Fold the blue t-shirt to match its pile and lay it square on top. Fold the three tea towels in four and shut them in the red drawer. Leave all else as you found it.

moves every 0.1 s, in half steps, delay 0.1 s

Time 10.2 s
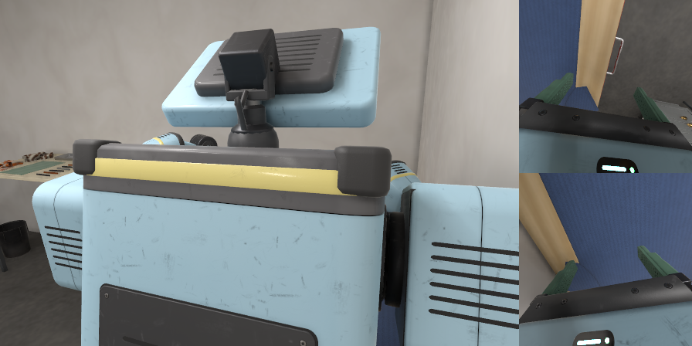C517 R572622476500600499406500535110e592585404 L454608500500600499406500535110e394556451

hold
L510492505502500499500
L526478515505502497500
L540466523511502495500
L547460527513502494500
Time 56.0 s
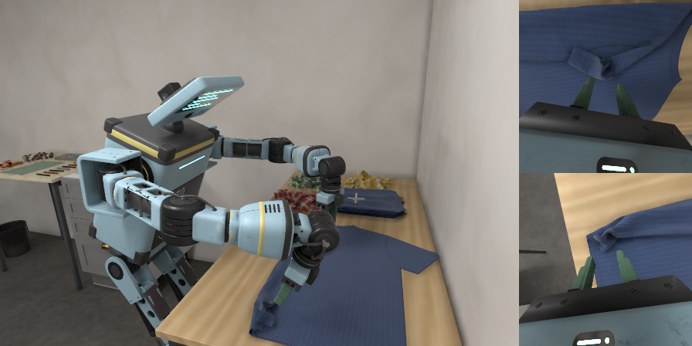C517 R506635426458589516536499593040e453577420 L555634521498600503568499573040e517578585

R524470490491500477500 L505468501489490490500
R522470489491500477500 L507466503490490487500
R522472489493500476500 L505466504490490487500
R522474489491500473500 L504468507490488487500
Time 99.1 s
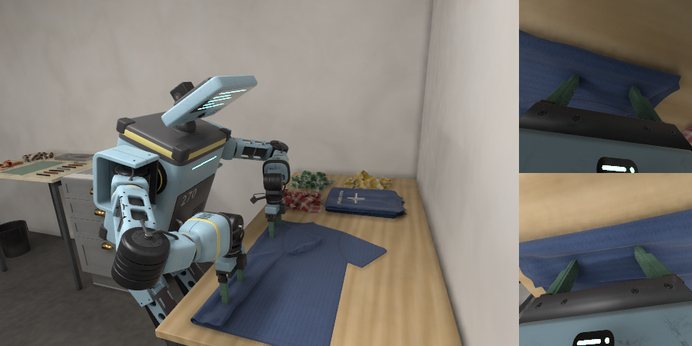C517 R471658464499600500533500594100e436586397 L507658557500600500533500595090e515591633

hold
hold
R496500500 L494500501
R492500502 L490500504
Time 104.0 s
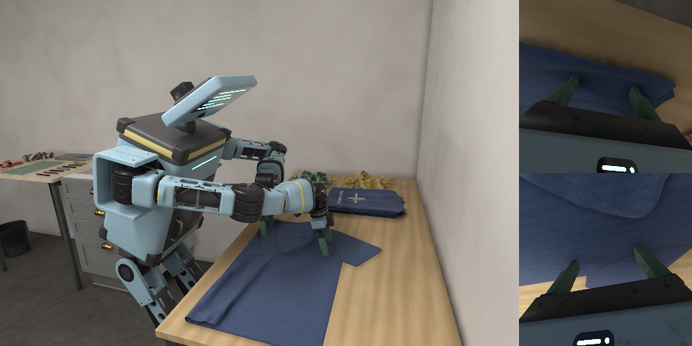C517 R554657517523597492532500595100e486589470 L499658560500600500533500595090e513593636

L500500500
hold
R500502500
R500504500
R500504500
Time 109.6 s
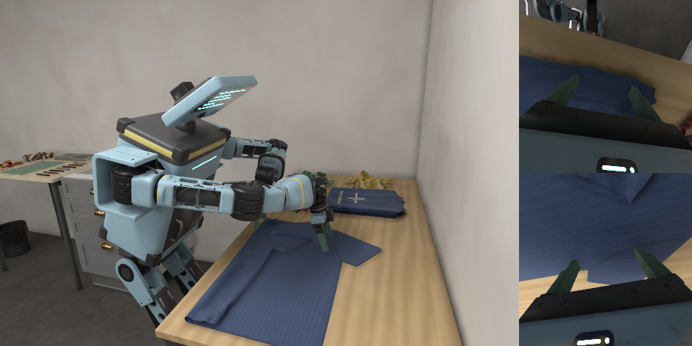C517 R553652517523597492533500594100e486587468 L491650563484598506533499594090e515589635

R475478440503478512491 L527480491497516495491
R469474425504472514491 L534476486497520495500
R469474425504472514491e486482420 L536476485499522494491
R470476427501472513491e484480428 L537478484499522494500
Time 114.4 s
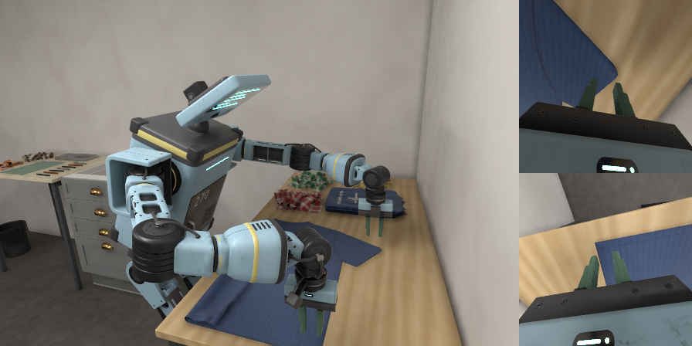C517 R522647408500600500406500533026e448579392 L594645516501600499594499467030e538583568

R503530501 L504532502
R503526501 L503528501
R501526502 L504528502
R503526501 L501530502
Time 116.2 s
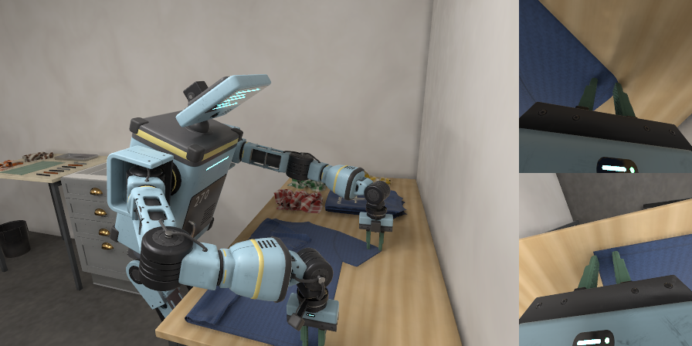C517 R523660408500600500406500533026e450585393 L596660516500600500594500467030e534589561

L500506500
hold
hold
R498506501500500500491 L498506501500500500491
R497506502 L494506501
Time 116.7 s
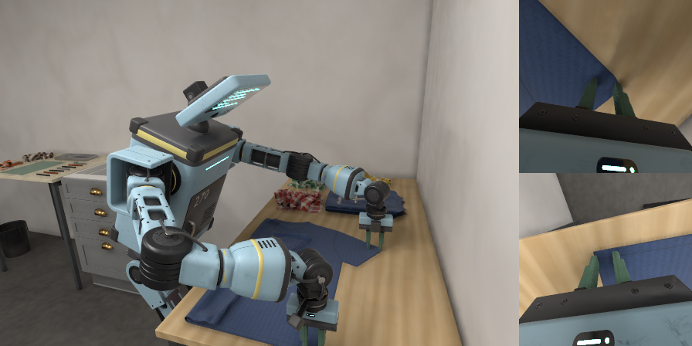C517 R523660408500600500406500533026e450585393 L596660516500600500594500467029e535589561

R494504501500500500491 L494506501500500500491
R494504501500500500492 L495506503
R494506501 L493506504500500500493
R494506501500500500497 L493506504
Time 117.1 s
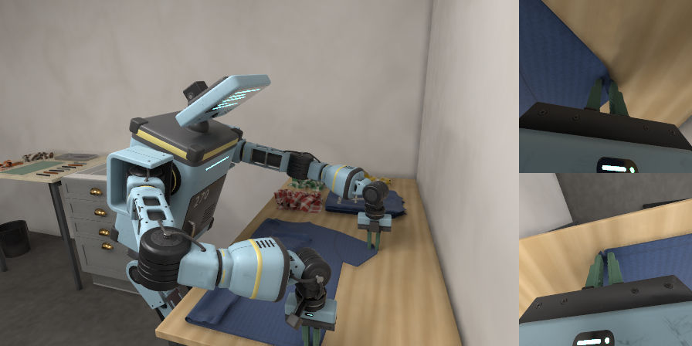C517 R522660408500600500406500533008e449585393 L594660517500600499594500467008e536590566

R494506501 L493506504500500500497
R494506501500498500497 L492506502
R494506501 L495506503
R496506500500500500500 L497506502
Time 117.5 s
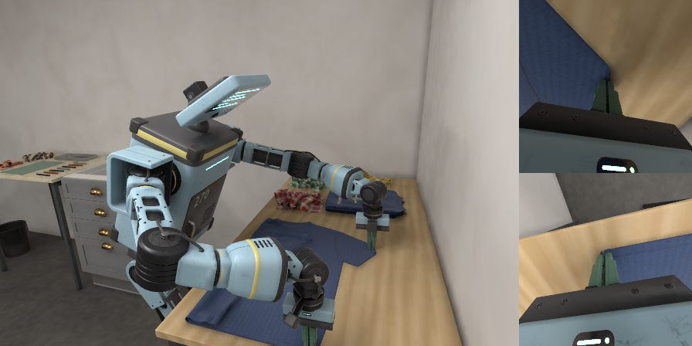C517 R521660409500600500405500533003e448585392 L593660517501600499594499467002e537590569

L497506502501500502497
hold
hold
hold
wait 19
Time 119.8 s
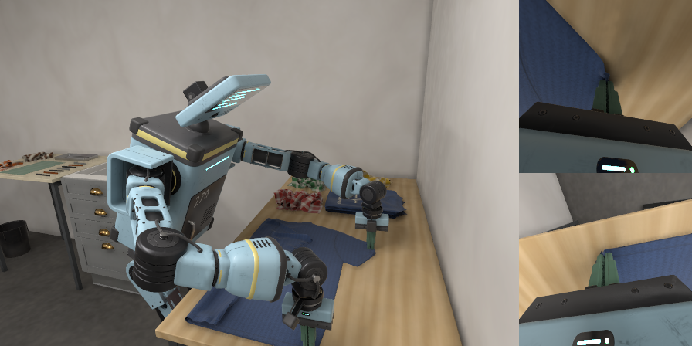C517 R520660409501600500406501533003e447585392 L593660517500600499594500467001e537590569

hold
hold
hold
R497498499 L497488502
R496490500501500502500 L494470501503498501500
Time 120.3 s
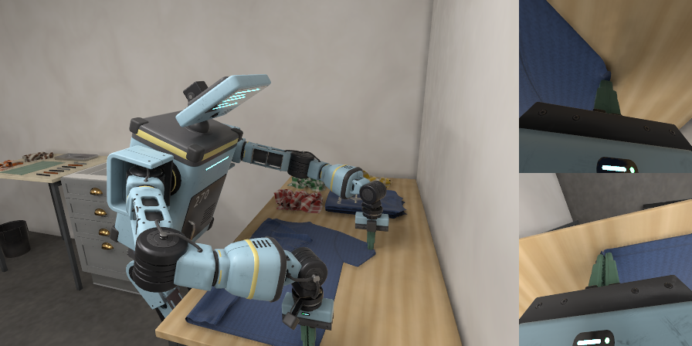C517 R520660409501600500406501533003e447585392 L592659517500600499594500467000e537590570

R496484500501500502500 L494458501
R496482500 L492458502
R494484501 L490462504
L494476501
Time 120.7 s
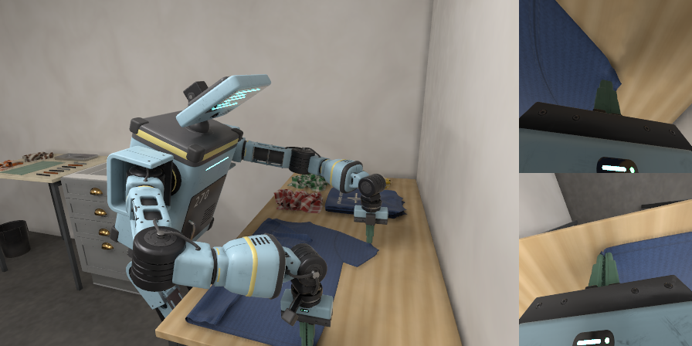C517 R519657409500600500405500533003e446584392 L591652518500600501595500468000e538586573

R500498500
hold
R500500500 L502502499500500500540
L506508499500500500540
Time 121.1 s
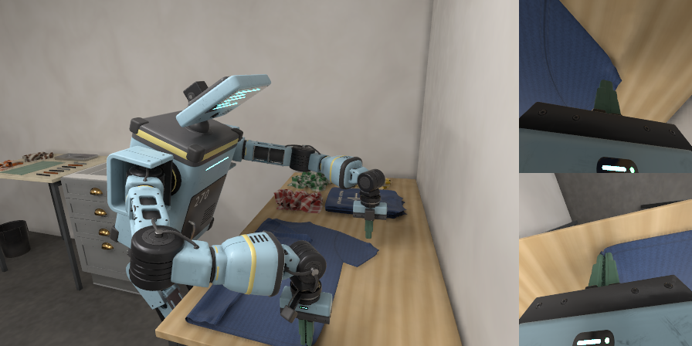C517 R519655409500600500406500533003e446583392 L590649518500600501595500468000e539585575

L510514496500500500540
L509516495498502501530
L507518496
L504520500500500500500
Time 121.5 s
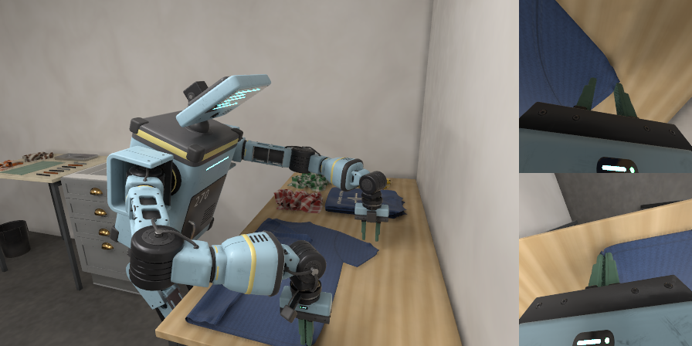C517 R519655409500600500406500533003e446583391 L592651517500600500594500467042e538587571

L502520499
L502518499
L503520501
L501522502
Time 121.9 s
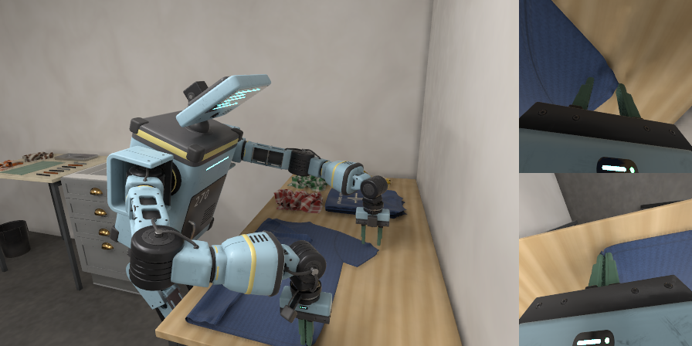C517 R519655409500600500406500533003e446583391 L593656517500600500594500467042e537589569

L500520500
L501512497
hold
L501500502
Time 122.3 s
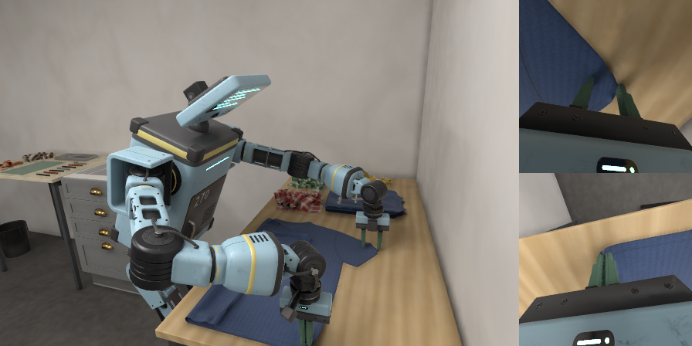C517 R519655409500600500406500533003e446583391 L593659517500600500594500467042e536590567

hold
hold
hold
L500502500
L500504500
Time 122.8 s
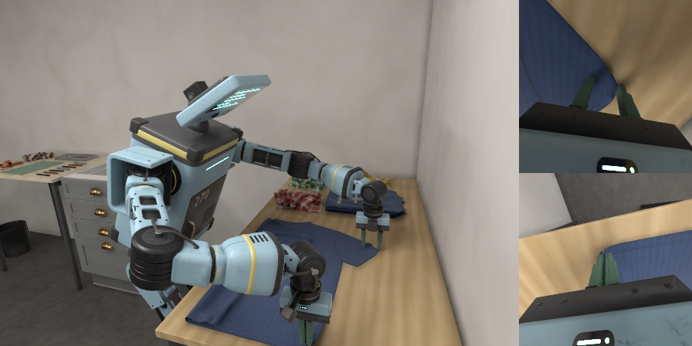C517 R519655409500600500406500533003e446583392 L593659517500600500594500467042e536590568

L500508500
L500508500
L498508501
hold
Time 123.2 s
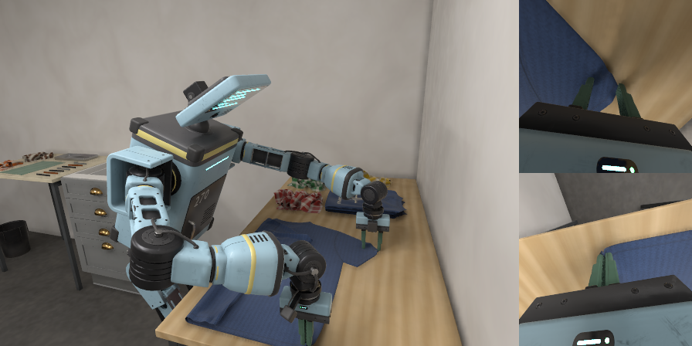C517 R519655409500600500406500533003e446583392 L593660517500600500594500467042e536590567

hold
L498508501500500500491
L494508501
L490508504500500500491
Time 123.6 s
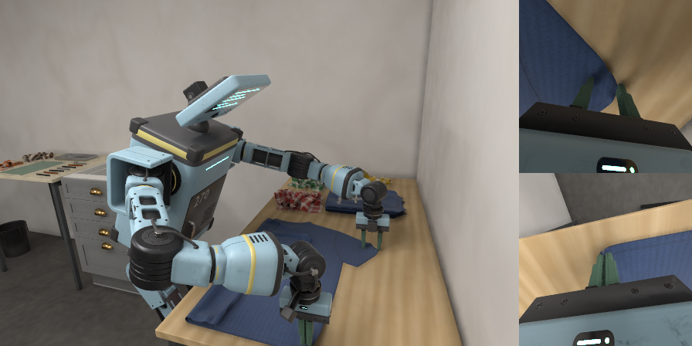C517 R519655409500600500406500533003e446583392 L593660517500600500594500467033e536591568

L489508505
L489508505500500500491
L487508506
L489508505501500502492
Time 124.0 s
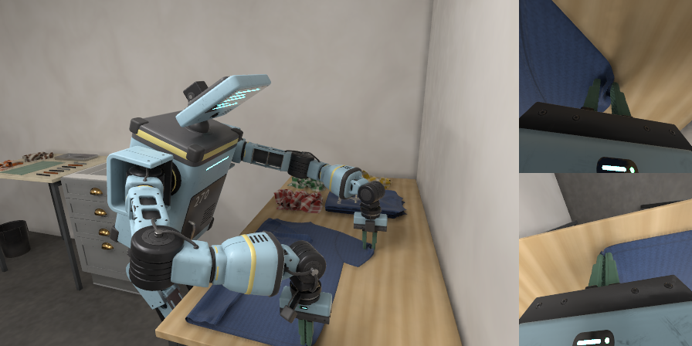C517 R519655409500600500406500533003e446583392 L591660518500600500594500467017e537591572

L489508505
L489508505500500500496
hold
L497508502501500502497
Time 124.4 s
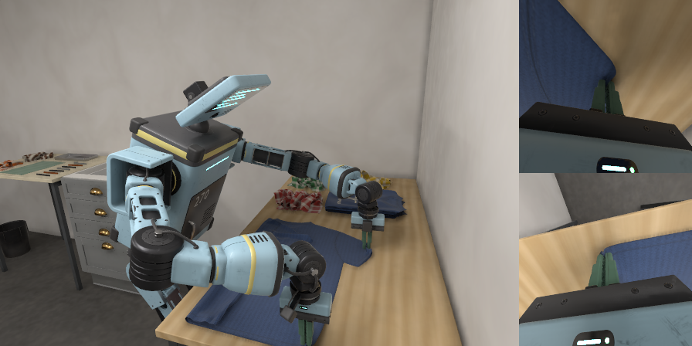C517 R519655409500600500406500533003e446583392 L589660518500600500594500467004e538591575

hold
hold
hold
R498494501499500498500 L495486503
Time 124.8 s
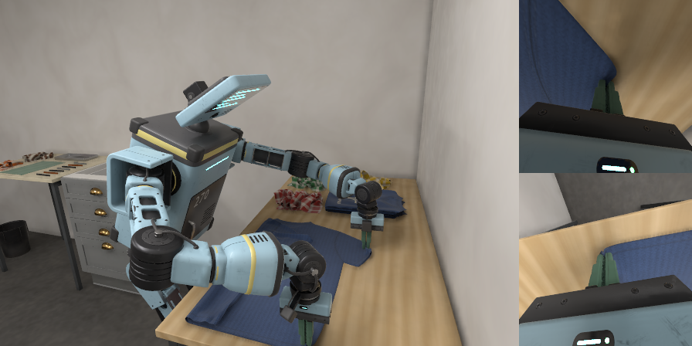C517 R519655409500600500406500533003e446583392 L589660518500600500594500467003e537591575

R497490502498500497500 L491462505502498499500
R497486502499500494500 L490448506
R496486500499500494500 L485448507499500498500
R494486501499500494500 L484446508
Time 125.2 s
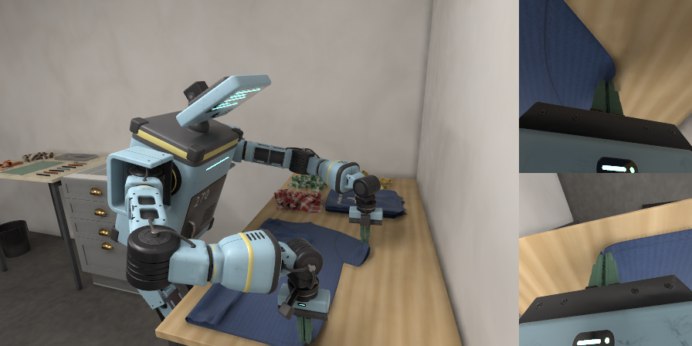C517 R518654409502600499406502533003e444582391 L587653519501600500595500468003e539588579

R495488503499500494500 L481446507
R494488501497500495500 L478444506500500500500
R492488502497500495500 L472444508e504468530
R490488504499500494500 L467446511500500500500e503470536
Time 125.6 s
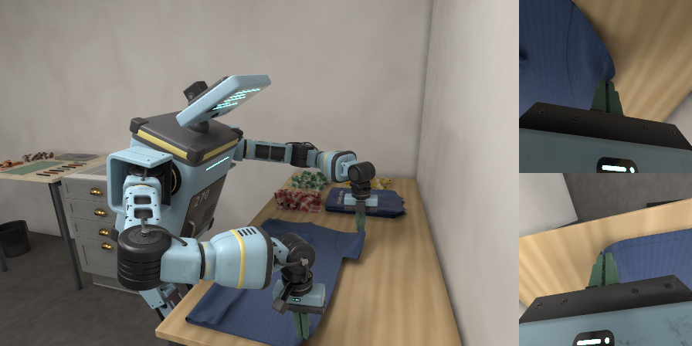C517 R517650410507600497406508533003e440581389 L582639521502600500595498468003e540582588

R488488503499500494500 L463448513499500498500
R488488503498500492500 L460452515
R487486506498500492500 L457456514
R485486507499500494500 L453460515500500500500
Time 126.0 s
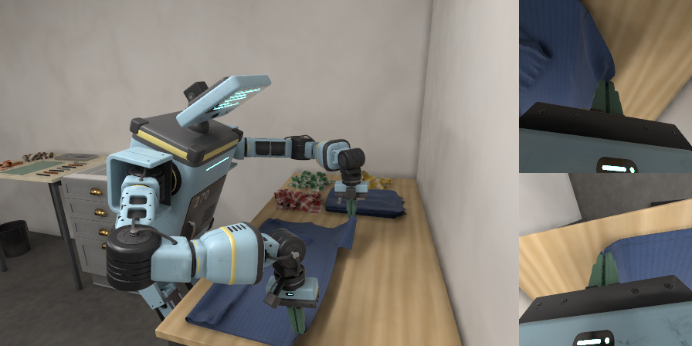C517 R515648410512599496406513532003e436580388 L575629524503600499595497468003e540578594

R483486506497500495500 L449462517
R481490507497500495500 L448470518500500500500
R478494506499500494500 L446478519
R478498506499500494500 L443488518500500500500
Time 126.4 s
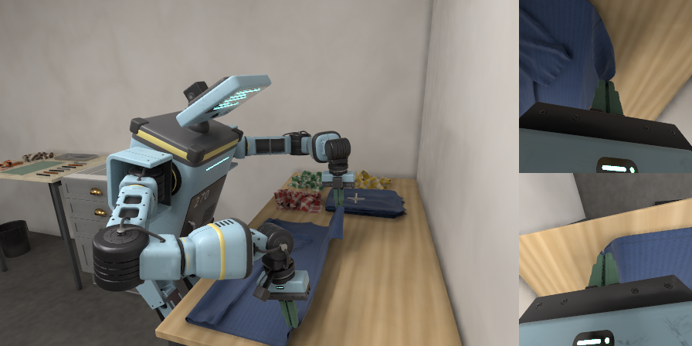C517 R511645412518598494407519532003e429579386 L562620528504600499595496468003e539576604

R478500506499500494500 L443492518e493494530
R479502508499500494500 L442496519500500500500e493494530
R479502508499500494500 L440498520499500498500
R478502506497500495500 L440502520
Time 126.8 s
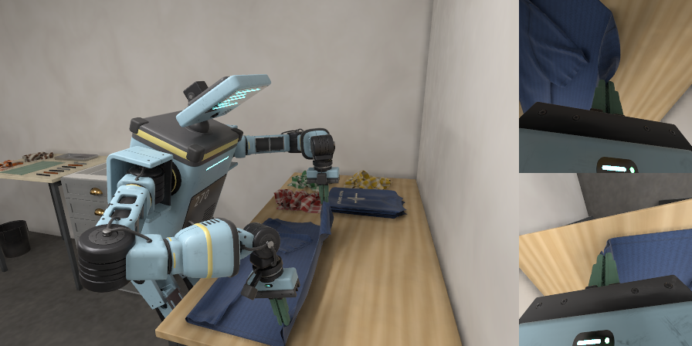C517 R506645414522597493408524532003e423579386 L549619533505600499595495468003e538575611

R480500505496500493500 L443502518
R481506507498500492500 L443510518500500500500
R483510506499500494500 L444518520
R482512504499500494500 L446526519
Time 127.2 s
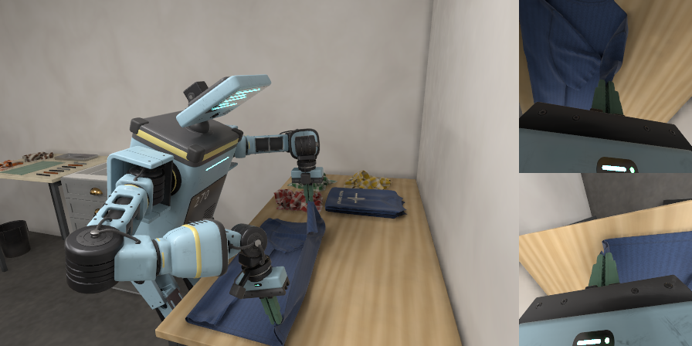C517 R501645415527596490410529531003e418579385 L536620537506600498594494468003e536577615

R483512506499500494500 L449530517500500500500
R484514505497500495500 L453532515
R487514506498500492500 L456534515499500498500e493512511
R487516506498500492500 L457540514e493514511
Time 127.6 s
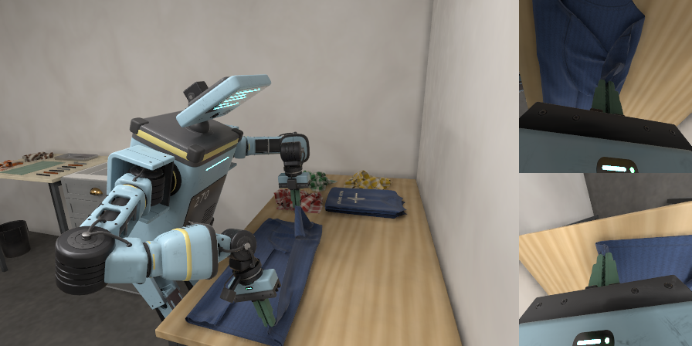C517 R498648416532594489411534531003e414579385 L525627541506600498594493468003e534580619

R486518504499500494500 L460544515
R490516504499500494500 L465546512
R495512503499500494500 L471548511501500497500
R500506500497500495500 L476550507
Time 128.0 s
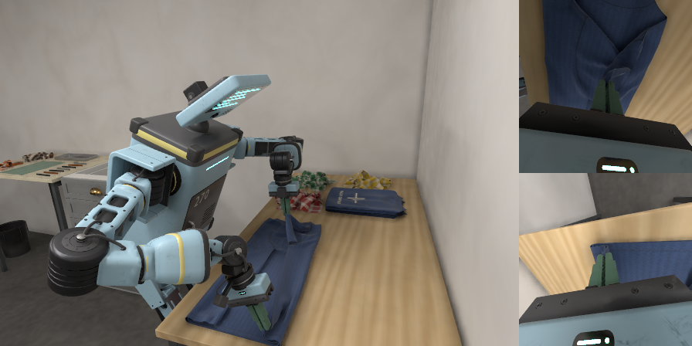C517 R495652417537592488413539530003e411580386 L517636544507600498594493468003e533586620

R501504497497500495500 L478552506
R502506499499500494500 L483550506
R500506500499500494500 L485544507499500498500
R500504500497500495500 L490534506
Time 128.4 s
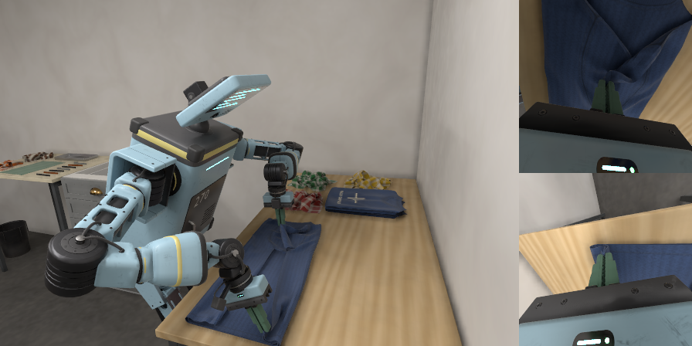C517 R495653417541590486415543530003e410581386 L513648546508600498594492468003e531592621

R498504501497500495500 L493524504
R494506501499500494500 L497516502
R494506501499500494500 L497510502499500498500
R497504502
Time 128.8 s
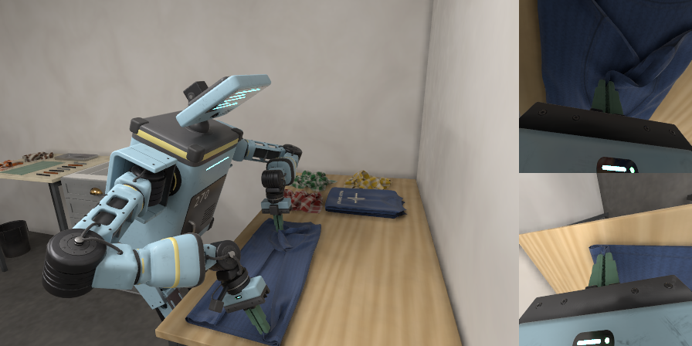C517 R495654417544588485417547529003e409581386 L511652546509600497594491468003e530595622

hold
R500500500
hold
R500500500500500500516 L500500500500500500517
hold
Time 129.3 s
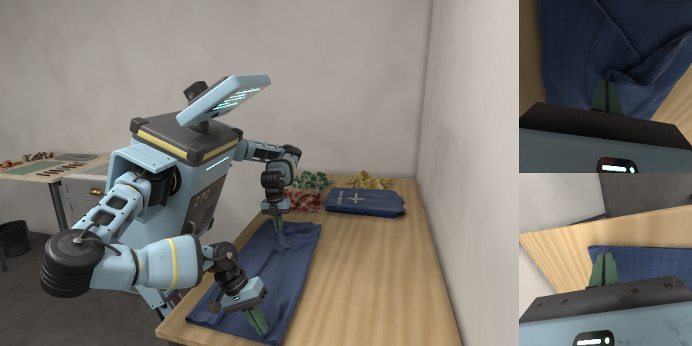C517 R494654417545588484417548529003e409581386 L511653547509600497594490468003e530595622

R500500500
hold
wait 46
R500498500 L502498499
R494488501 L503486498503500505500
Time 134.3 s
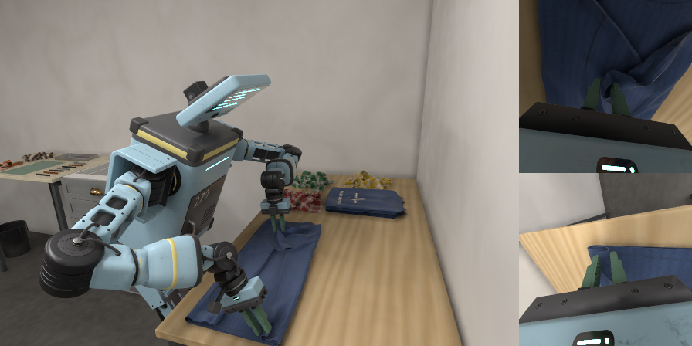C517 R494654418545588484417548529019e409581386 L511653547509600497594490468020e530595622

R486476504 L505472497504500510500
R484470505 L507466496505500511500
R489470505500502500500 L507468496505498511500
R504474507506512506500 L503472489501488506500e511482491
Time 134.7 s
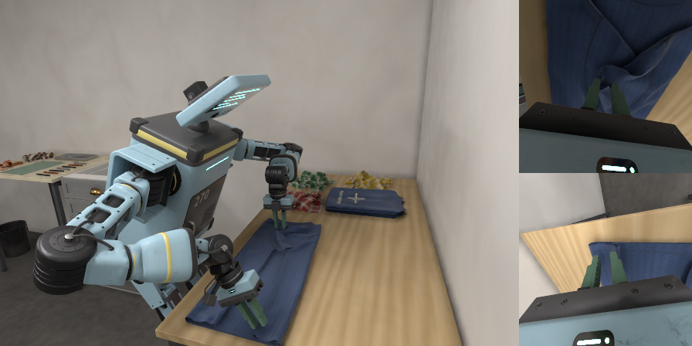C517 R492649418545588484417548529019e406579386 L512647546502600500595498468020e531592621

R521478508511524514500 L500476484499478503500e512486481
R530478510513528518500e565500495 L497476480500472500500
R531478512513528518500 L498476478500470500500
R530476510515528517500 L495476477498472501500
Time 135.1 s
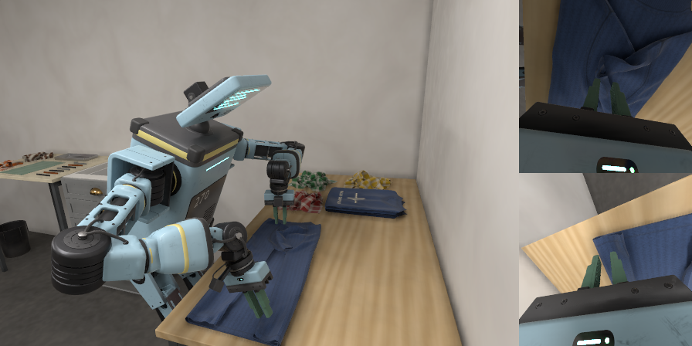C517 R497643420531594485420535549019e417579385 L512640542500600500599500488020e534589615

R528478511515528517500 L496478479500472500500
R531476512513528518500 L497478480500470500500
R531476512513528518500 L496476479500472500500
R529476513513528518500 L496476479500472500500
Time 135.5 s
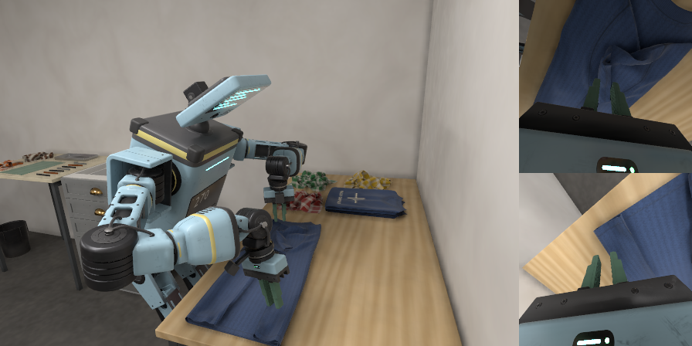C517 R503638423515598490429518569019e430578386 L511635537500600501600500510020e536587610

R529474513515528517500 L496478479500472500500
R529476513515528517500 L496478479498472501500
R528478511512526516500 L497478480498472501500
R519486507508516509500 L498486489500484500500
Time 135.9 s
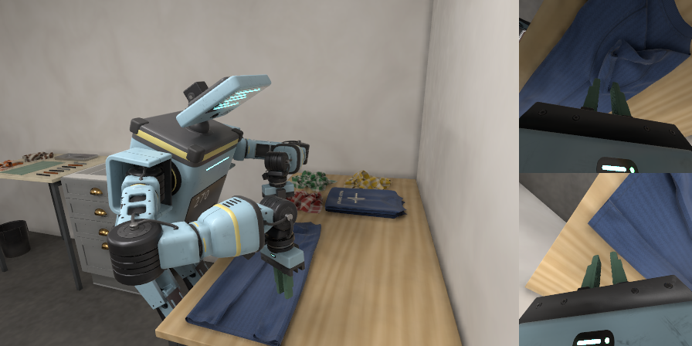C517 R509633425503600498443503582019e439578388 L510631533500600500596500529020e538586605

hold
L497500499500500500500
hold
R500500500
